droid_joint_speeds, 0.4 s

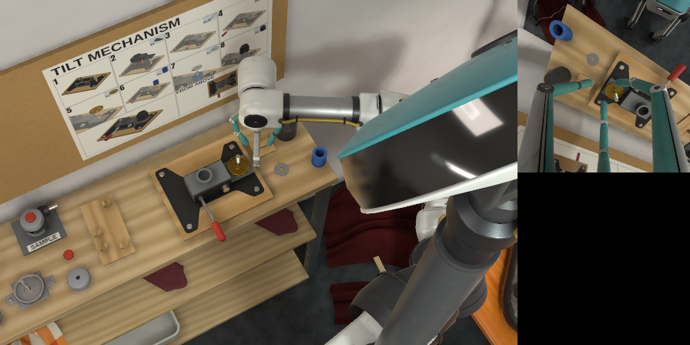R joints 60 47 -69 102 69 -92 -30, 579 -258 116, 1 0 -100, 18 98 0, 50, tips 0 -32 199, 27 16 199, -27 16 199. Torso joints 433. Base. Camera -82 255 1610, 36 -28 -89, -62 -79 0

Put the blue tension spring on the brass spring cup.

[-0.23, 0.47, 0.06, 0.18, 0.02, 0.24, -0.24, 0.71, 0.000, -0.010, 0.003, 0.011, 0.007, 0.004, -0.014, 0.007, 0.004, 0.000, 0.000, 0.000, 0.000]
